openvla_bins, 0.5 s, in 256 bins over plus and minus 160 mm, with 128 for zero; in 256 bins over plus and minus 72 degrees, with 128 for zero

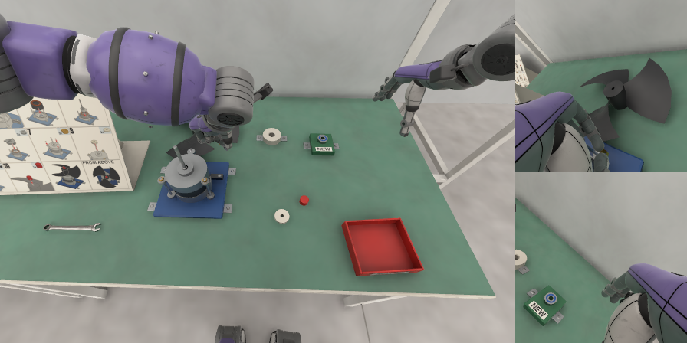R 301 -133 492, 0 57 82, -15 -81 56, 96, tips 15 -12 123, 21 106 124, 4 106 125, -13 107 122. L -95 -66 546, 7 56 82, 76 51 -41, 0, tips 18 -35 106, 19 -55 108, 7 -45 66, -10 -42 58. Base. Head 4 55. Camera 536, 0 -57 -82

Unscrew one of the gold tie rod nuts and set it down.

128 128 128 128 128 128 255 128 128 128 128 128 128 128 128 128 128 128 128 162 145 116 128 173 192 0 128 128 128 128 128 128 128 128 128 128 128 128 128 128 128 128 128
